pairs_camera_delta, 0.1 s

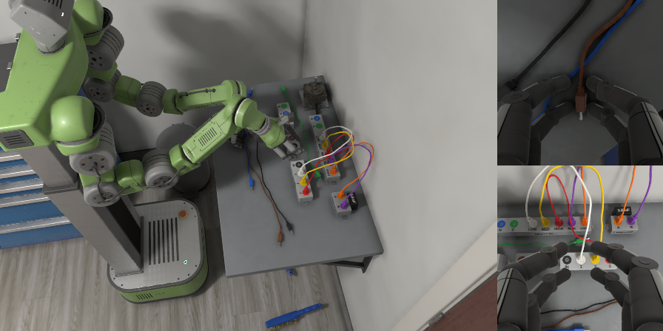R 143 -60 1305, 65 35 67, 14 81 -57, 24, tips 18 -20 147, 18 20 147, -18 21 147, -18 -20 147. L -33 -95 1558, 7 56 83, -73 60 -34, 18, tips 18 14 147, 18 -19 146, -18 -16 147, -18 16 147. Base. Camera 1246, -6 -56 -82

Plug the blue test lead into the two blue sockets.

R: position x=+1 y=+0 z=+0 grip=-1 thumb thumb_x=+0 thumb_y=+0 thumb_z=+0 index index_x=+0 index_y=+0 index_z=+0 middle middle_x=+0 middle_y=+0 middle_z=+0 ring ring_x=+0 ring_y=+1 ring_z=+0 | L: position x=-1 y=+2 z=+3 rotation rx=+0.0 ry=-0.4 rz=+0.3 grip=-7 thumb thumb_x=+0 thumb_y=-6 thumb_z=+0 index index_x=+0 index_y=+1 index_z=+0 middle middle_x=+0 middle_y=+5 middle_z=+0 ring ring_x=+0 ring_y=-5 ring_z=+0 | base forward=+0 left=+0 turn_left=+0.0
